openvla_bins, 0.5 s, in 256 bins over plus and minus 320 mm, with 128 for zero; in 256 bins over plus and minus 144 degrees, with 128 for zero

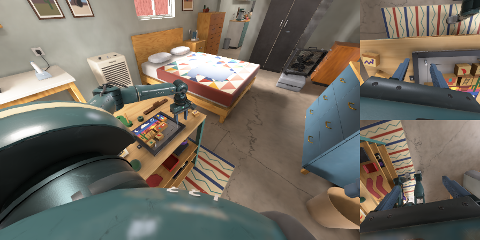R 374 160 199, 0 72 69, 77 44 -46, 110. L 7 -1 711, 4 74 67, -82 41 -41, 54. Base. Head 39 44. Camera 572, 0 -72 -69

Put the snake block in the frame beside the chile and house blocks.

128 128 128 128 128 128 255 133 125 131 129 128 130 124 128 128 128 128 128
